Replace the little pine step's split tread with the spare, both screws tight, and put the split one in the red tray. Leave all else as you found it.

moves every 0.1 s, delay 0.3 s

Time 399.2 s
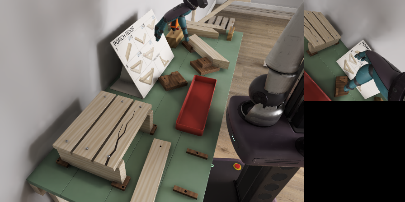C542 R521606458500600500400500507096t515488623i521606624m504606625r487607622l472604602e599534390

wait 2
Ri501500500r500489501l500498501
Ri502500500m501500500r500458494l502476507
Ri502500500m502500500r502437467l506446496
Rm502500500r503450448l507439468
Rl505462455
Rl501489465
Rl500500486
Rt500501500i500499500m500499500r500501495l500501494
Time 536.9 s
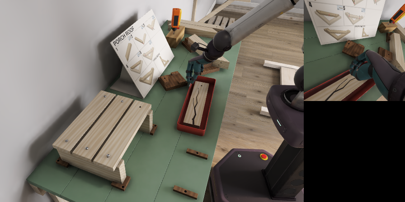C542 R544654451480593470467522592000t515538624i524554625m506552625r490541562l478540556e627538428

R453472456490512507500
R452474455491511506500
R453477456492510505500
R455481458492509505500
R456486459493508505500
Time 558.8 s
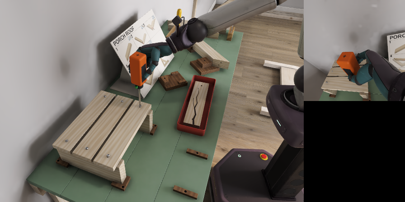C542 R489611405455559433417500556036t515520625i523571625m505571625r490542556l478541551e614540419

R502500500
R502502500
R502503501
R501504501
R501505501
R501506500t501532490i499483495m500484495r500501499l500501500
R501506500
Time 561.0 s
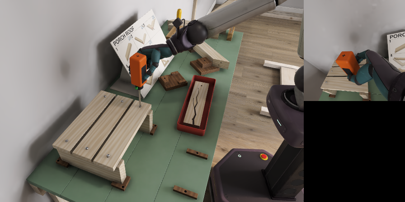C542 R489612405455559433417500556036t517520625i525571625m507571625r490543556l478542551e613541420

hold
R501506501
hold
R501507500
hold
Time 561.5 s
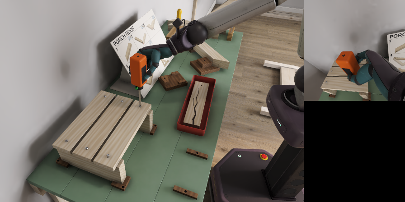C542 R489612405455559433417500556036t517520625i525571625m507571625r490543556l478542551e613541420

hold
hold
R500506501
hold
hold
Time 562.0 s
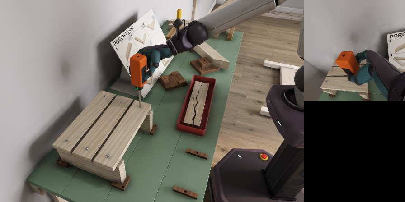C542 R489612405455559433417500556036t517520625i525571625m507571625r490543556l478542551e613541420

hold
R501505500
hold
hold
Rt498532490
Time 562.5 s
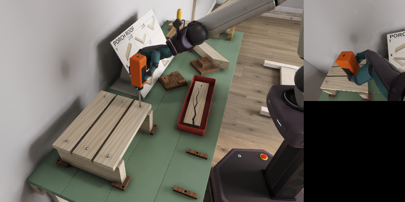C542 R489613405455559433417500556036t517520625i525571625m507571625r490543556l478542551e613541420

hold
hold
hold
hold
hold
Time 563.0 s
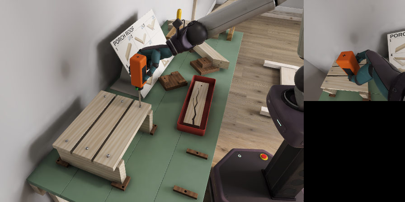C542 R489612405455559433417500555036t515521624i525571625m507572626r490543556l478542551e613541420

Rt502530491i497482495m499481493
hold
Rt504528492i496480494m498478491
hold
hold
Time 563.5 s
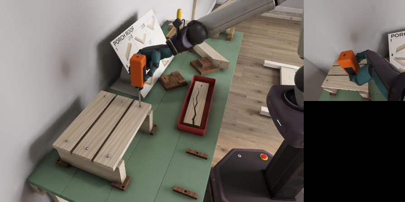C542 R490612405456559432416501554036t513523624i525573626m508575627r490543556l478542551e613541420

R499503502t505528492
R499501502500502500500
R498500502500496500500
R497500503500489500500
R497501503501483500500t507529492
R497501503501481500500
R499499502500486501500t505531491i498482495m498482493
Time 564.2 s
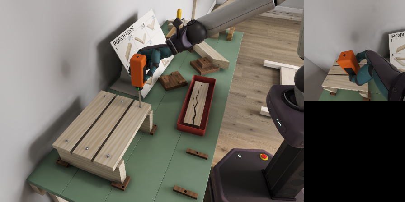C542 R490612405458559431415501552036t513522624i524572626m508574627r490543556l478542551e612541421

R501497502
R502494501t503533490i498484496m499485495
R502491500500499500500
R500486499
R499483496
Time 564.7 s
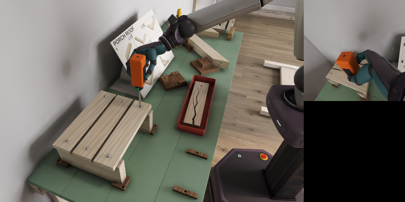C542 R489612405473559424406500533036t516519625i523570625m506571625r490543556l478542551e607544424

R496484487500501500500
R492488477
R490493469500502500500
R488496468
R488496467
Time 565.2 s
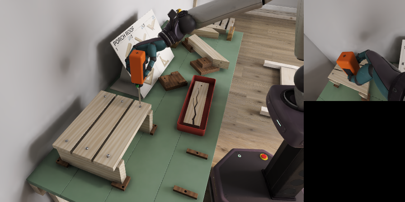C542 R488608404474559424405500533036t516520625i523570625m506571625r490543556l478542551e608543423

R487495466499502501500
R487495465
R487495464
R486496463500502500500e488506479
R486496461500502500500
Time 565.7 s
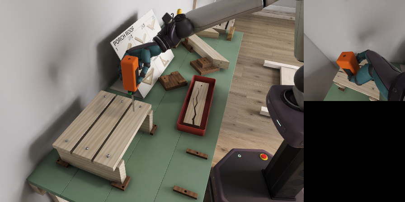C542 R483606391472559424406501534036t516520625i523570625m506571625r490543556l478542551e605544419

R486495461500502500500
R486495462499502500500
R487495464
R487495465499502501500
R488496467500502501500
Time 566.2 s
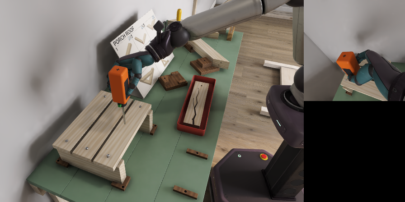C542 R476605375471559425407501537036t516520625i523570625m506571625r490543556l478542551e601546411

R488495467500502501500
R488496467500502500500
R488497468
R491504475
R495510485
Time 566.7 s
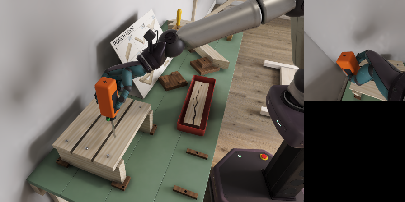C542 R470604360469558425408501539036t516520625i523570625m506571625r490543556l478542551e596549401

R498512494500501501500
R500509499
Rt503533490
hold
R502500501
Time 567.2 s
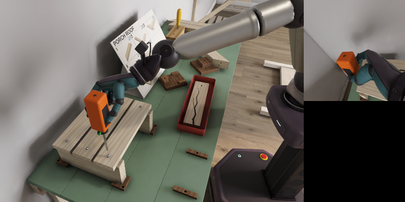C542 R465606351468558425408501540036t516520625i523570625m506571625r490543556l478542551e592553394

R502499501
hold
hold
hold
R501502502
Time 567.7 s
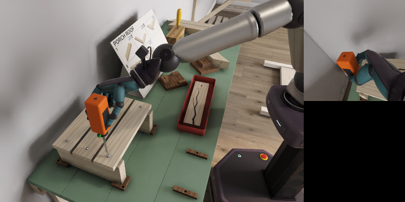C542 R465608350467558426409500541036t515520625i523570625m506571625r490543556l478542551e592554395

R501505502
R501508502
R501507501
R502505502
hold
R502499501
hold
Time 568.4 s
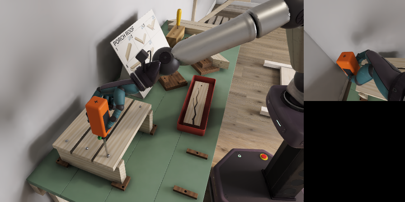C542 R465611351467558426409500541036t515520625i523570625m506571625r490543556l478542551e591554396

hold
R501500501
R501501501
R501503502
R501504502
R501505501
R501506501
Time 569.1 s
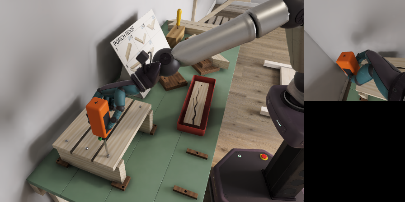C542 R465611350467558426409500541036t515520625i523570625m506571625r490543556l478542551e591554396

Rt501533490i499484495
hold
R502506500
hold
hold
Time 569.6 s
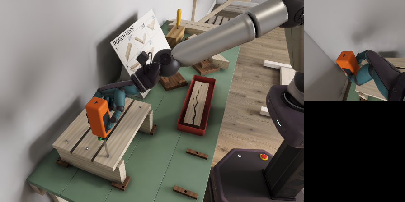C542 R465611351466558425409499541036t517520625i524570625m506571625r490543556l478542551e590554397

R502506500500500499500
hold
hold
R501506500t499533490i498484496m499485494
hold
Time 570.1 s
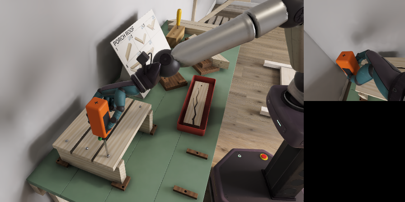C542 R465612351466557425409500541036t517520625i524570625m506571625r490543556l478542551e590555397

hold
R502507500
hold
hold
hold
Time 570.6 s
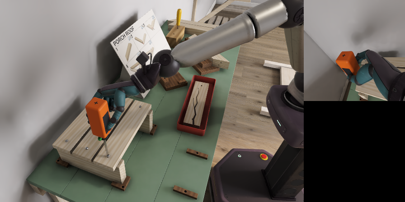C542 R465612351466557425409500541036t517519625i524570625m506570625r490543556l478542551e590555397

hold
R502507500
hold
hold
R501507500
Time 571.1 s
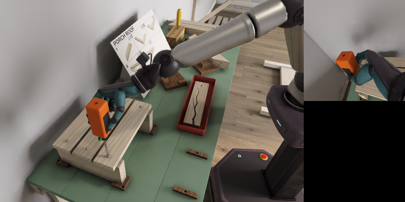C542 R465612351466557425409500541036t517519625i524570625m506570625r490543556l478542551e590555398

hold
hold
hold
hold
R502506500t498533490m499485495
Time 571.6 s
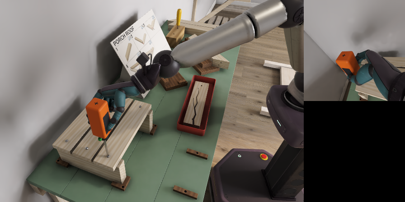C542 R465612351466557425409500541036t517519625i524570625m506570625r490543556l478542551e590555398

hold
hold
hold
hold
hold
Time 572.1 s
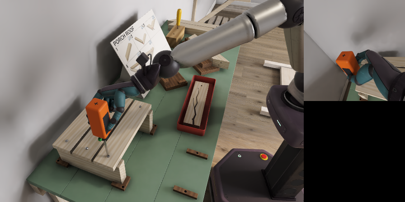C542 R465612351466557425409500541036t517519625i524570625m506570625r490543556l478542551e590555398

hold
hold
hold
hold
hold
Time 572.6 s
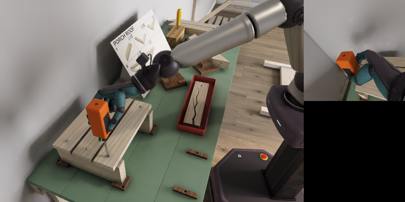C542 R465613351467557425409500541036t516520625i524570625m506571625r490543556l478542551e590555398

hold
hold
Rt503531491m499482492
hold
Rt506529492i497482495m499479492
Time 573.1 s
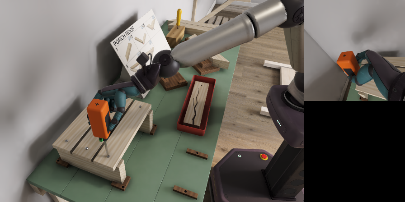C542 R466612350468557425408501540036t513521624i525571626m507572627r490543556l478542551e589555398

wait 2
R499505502t506530491m498480491
R500503502
R500502502
R500501502501501500500t507530492
R499501502500495500500
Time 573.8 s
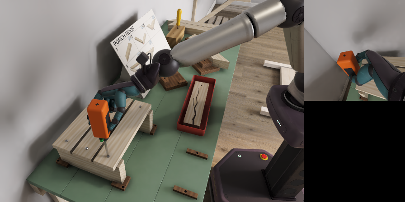C542 R466612350469557424408501539036t512521624i525571626m508573627r490543556l478542551e589555398

R498501502500488501500
R497501503500483501500t508530492
R497500503500481501500
R498499502500486501500t506532491
R500497502t505534490i498484495m498484494
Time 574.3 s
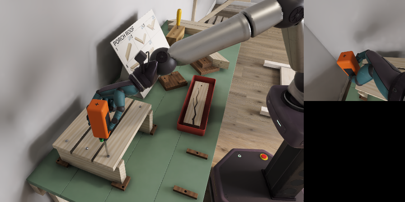C542 R466612350474558423406501533036t514521624i524571626m507572626r490543556l478542551e588556401

R502494501
R502490501
R502484504
R504480510500502500500e509491495
R510479527500506500500
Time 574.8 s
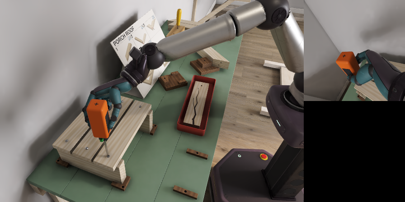C542 R465612351487558420401500516036t516519625i524570625m506570625r490543556l478542551e583560407

R515481544500511500500t503534490m500486495
R518485552500512500500
R517489553500512500500
R518493552500512500500
R519496556500513500500
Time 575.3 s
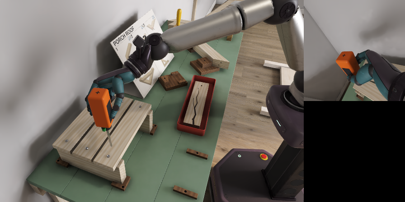C542 R467606357483558420402500521036t517519625i524570625m505570625r490543556l478542551e588555407

R522497564500515500500
R524498572500517500500t502534490
R527499581500519500500
R529501586500520500500
R528502584500520500500
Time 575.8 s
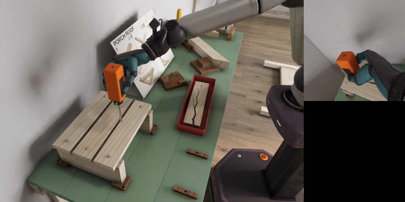C542 R474603380468558425408500539036t517519625i524570625m505570625r490543556l478542551e601546414

R527503579500519499500e525491507
R525503574500517499500e521493504
R524503570500517500500
R523502569500516500500
R523503568500516500500
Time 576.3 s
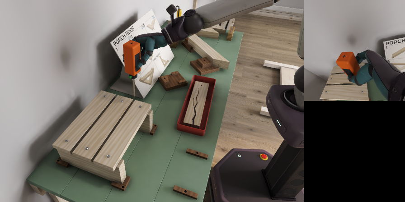C542 R485604414448557436422500563036t515519625i524570625m505570625r490543556l478542551e614540420

R523503568500516500500
R523503568500517500500
R523502568500517500500
R523502568501517500500
R523502568501516500500
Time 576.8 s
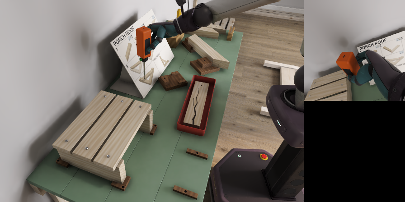C542 R494605443435557450439501579036t515519625i524570625m505570625r490543556l478542551e621538422

R523503568500516500500
R522503568500516500500
R522502568500517500500
R522502567500517500500
R522502567500517500500
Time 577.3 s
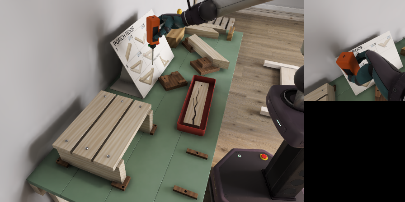C542 R504607471425558467460500591036t515519625i524570625m505570625r490543556l478542551e623538425

R522502567500517500500
R522502568500517500500
R522502567500516500500
R522502568500517500500
R524502573500518500500
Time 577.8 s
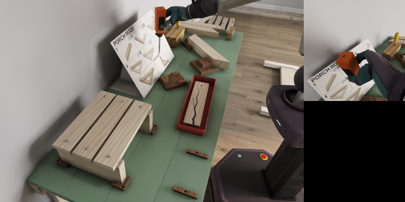C542 R513608500420558485482501598036t515519625i524570625m505570625r490543556l478542551e621540430

R525503578501520500500
R525504581501520500500
R525504580501520500500
R523504575500519500500
R521505568500518500500
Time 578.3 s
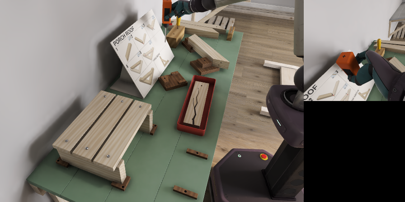C542 R522610530419558505507501600036t515519625i524570625m505570625r490543556l478542551e611545435

R519506560501516500500
R517507554501514500500
R516509550501513501500
R516512548501513501500
R515519544500512500500
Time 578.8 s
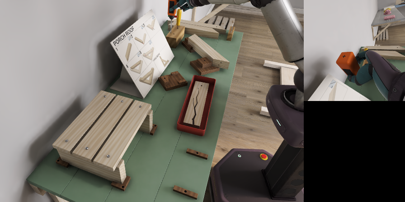C542 R532613562423558526533501594036t515519625i524570625m505570625r490543556l478542551e592560441

R513524538500511500500
R508523525
R505517512
R503509503
R502503499
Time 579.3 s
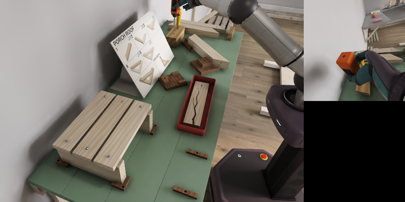C542 R539619582429558539549501587036t515519625i524570625m505570625r490543556l478542551e582577452

hold
hold
hold
hold
R501498498
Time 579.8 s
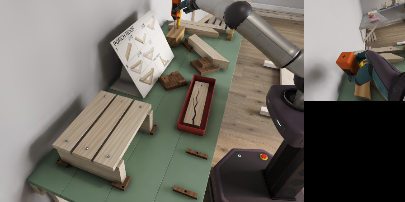C542 R540624586430558542551501586036t515519625i524570625m505570625r490543556l478542551e581582454

R501497497
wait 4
R501500500
R500502501
R500504501
R500504500
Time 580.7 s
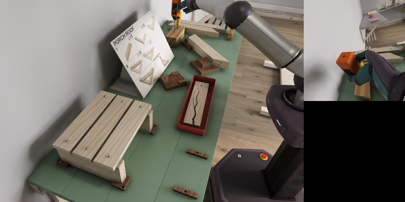C542 R540624585430558542551501586036t515519625i524570625m505570625r490543556l478542551e581582454

R501504499
R501504498
R502503498
hold
hold
